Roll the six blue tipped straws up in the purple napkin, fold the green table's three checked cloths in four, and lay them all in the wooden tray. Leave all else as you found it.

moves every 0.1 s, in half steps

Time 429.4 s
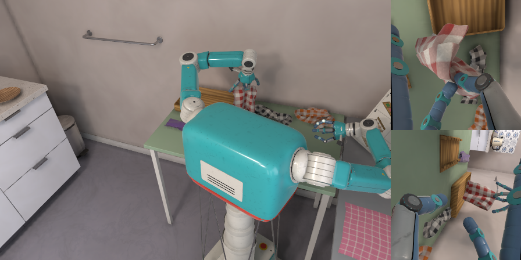C539 R624732519414531540506427568032t500477623i590500614m500523623r404500608e655719426 L550710594496593536476465590000t500506623i584500618m500494621r425500622e480666588

L452496559503476500500e461502498
L449498556504476501500e462500496
L448496554504478501500
L445498551503478502500
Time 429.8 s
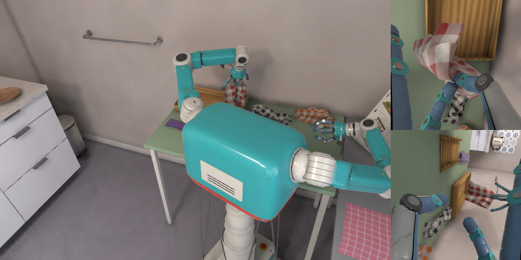C539 R624732519414531540506427568032t500477623i590500614m500523623r404500608e655719426 L538710609489592537459462583000t500507623i584500618m500494621r425500622e472666588

L444500550502478504500
L442500549504480505500
L440498547504480505500
L439500546504480505500
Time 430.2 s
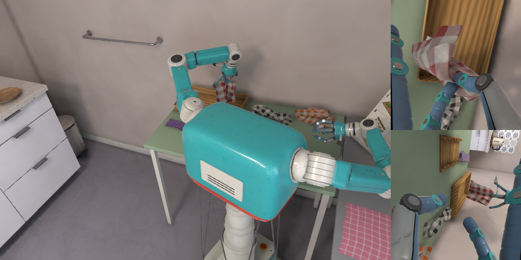C539 R624732519414531540506427568032t500477623i590500614m500523623r404500608e655719426 L526710621480591536447459575000t500507623i584500618m500494621r425500622e465667587

L440502547502480504500
L439500549503480502500
L440500547505480504500
L439502546504480505500
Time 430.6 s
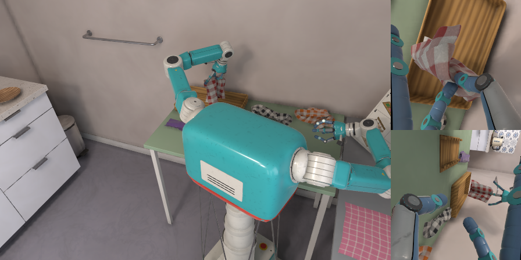C539 R624732519414531540506427568032t500477623i590500614m500523623r404500608e655719426 L514711630473590534439457566000t500507623i584500618m500494621r425500622e460667586

L440502547504480505500
L440500547504480505500e492498497
L440500547504480505500e497496498
L440500547502480504500
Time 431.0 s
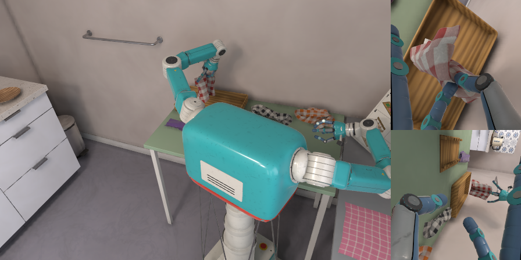C539 R624732519414531540506427568032t500477623i590500614m500523623r404500608e655719426 L499712643464588531430452553000t500507623i584500618m500494621r425500622e459667585

L440500547502480504500
L440502547504480505500
L442500546505482504500
L444500543505482504500
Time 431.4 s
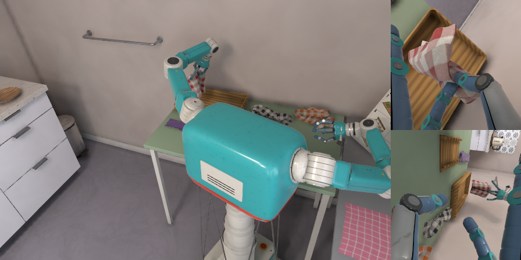C539 R624732519414531540506427568032t500477623i590500614m500523623r404500608e655719426 L486713654457586526424449542000t500507623i584500618m500494621r425500622e460669586

L451500538504484505500m500537460
L464500530502488504500
L474498520502492501500
L485498509502496501500
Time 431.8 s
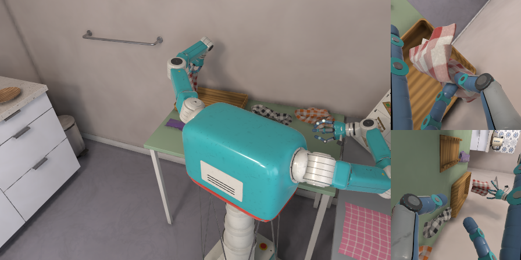C539 R624732519414531540506427568032t500477623i590500614m500523623r404500608e655719426 L479713660452585523422447534000t500507623i584500618m500494621r425500622e464671587

hold
L498496499
hold
hold
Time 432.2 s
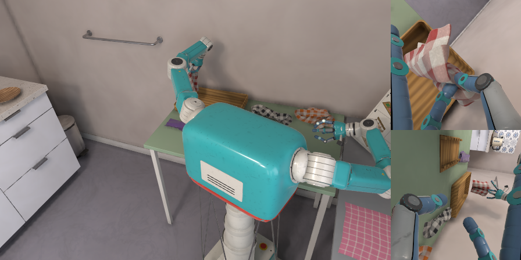C539 R624732519414531540506427568032t500477623i590500614m500523623r404500608e655719426 L477713661452584523422446533000t500507623i584500618m500494621r425500622e464671587

hold
hold
hold
hold
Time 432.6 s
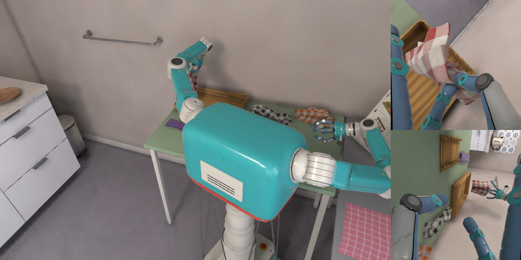C539 R624732519414531540506427568032t500477623i590500614m500523623r404500608e655719426 L477713661452584523422446533000t500507623i584500618m500494621r425500622e464671587

hold
hold
L498504499
L498514499
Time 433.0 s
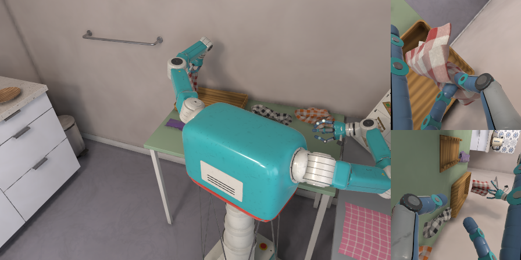C539 R624732519414531540506427568032t500477623i590500614m500523623r404500608e655719426 L477714661452584523422446533000t500507623i584500618m500494621r425500622e464671587

L498522499
L496530499502498501500
L494536498500498503500
L497538498500500503500
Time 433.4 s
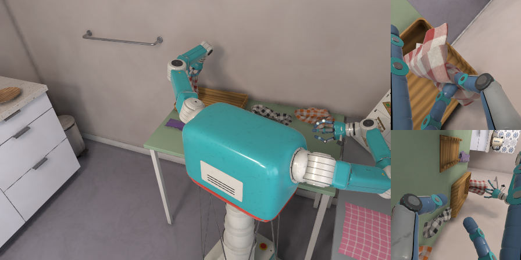C539 R624732519414531540506427568032t500477623i590500614m500523623r404500608e655719426 L476721661451584523422446532000t500507623i584500618m500494621r425500622e463674588

L504536495
L511532493502500501500
L521524489
L528520484
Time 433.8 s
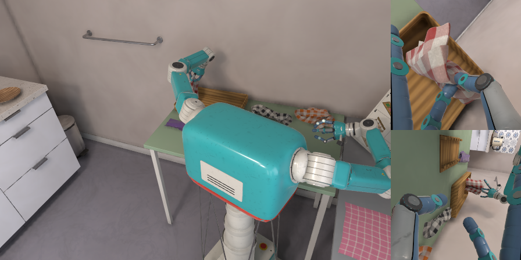C539 R623732519414531540506427568032t500477623i590500614m500523623r404500608e655719426 L479728660450583524423444532000t500507623i584500618m500494621r425500622e464677588

L531520483
L533520483e513502503
L533518483
L533516483
